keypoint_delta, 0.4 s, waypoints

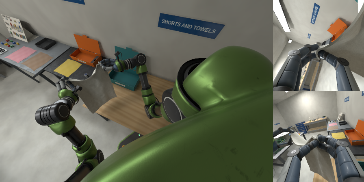R -215 413 430, -98 9 17, 19 17 97, 0, tips 0 -7 142, 12 7 144, -12 5 144. L -391 415 305, -46 3 89, 32 94 13, 0, tips 0 5 141, 12 -8 144, -12 -5 143. Base. Head -35 60. Camera 935, 0 87 50, 100 0 0

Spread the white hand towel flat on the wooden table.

R500500500t500520488i500484492m500485492 L500500500t500482489i500517492m500514493 B500500500 E500500
